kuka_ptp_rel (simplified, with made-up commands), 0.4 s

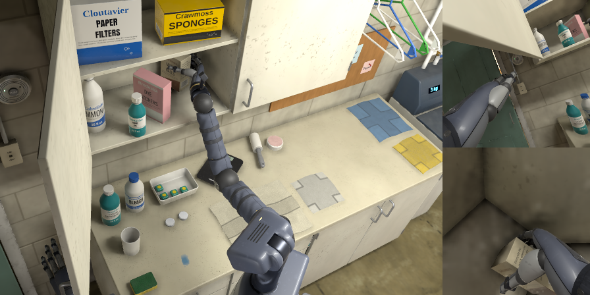R joints 67 36 8 77 -17 -57 105, 646 -656 701, 97 -23 5, -23 -97 3, 96, tips 15 -9 124, 21 102 125, 4 103 125, -12 102 122, -28 100 105. L joints 89 63 -92 111 33 -7 72, 603 135 445, 44 -61 -66, -65 29 -70, 30, tips 56 -104 74, 27 -144 97, 5 -153 102, -18 -145 97, -40 -122 85. Torso joints 870. Camera 30 668 1793, 20 -66 -73, -91 -40 11

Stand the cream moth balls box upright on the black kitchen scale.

R: PTP_REL {A1 1.75, A2 -0.26, A3 -0.59, A4 -3.47, A5 -0.10, A6 2.24, A7 0.06}
R: GRIP(95.9)
L: PTP_REL {A1 0.00, A2 0.06, A3 0.01, A4 0.06, A5 0.00, A6 0.01, A7 0.00}
